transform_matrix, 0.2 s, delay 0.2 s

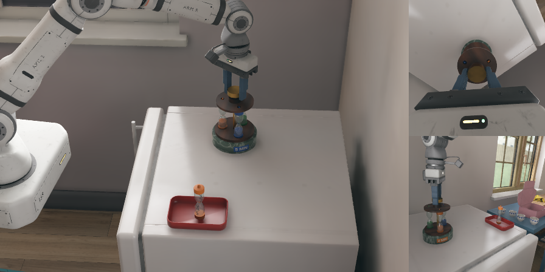R 621 282 163, 0 0 -100, -86 51 0, 41. Camera 843 -1229 1174, -16 78 -60, 98 19 -2
matrix: -0.513 -0.859 -0.001 0.621 -0.859 0.513 0.003 0.282 -0.002 0.003 -1.000 0.163; gripper: 0.041

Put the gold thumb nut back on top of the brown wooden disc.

matrix: -0.987 -0.163 -0.002 0.620 -0.163 0.987 -0.006 0.283 0.003 -0.006 -1.000 0.164; gripper: 0.029
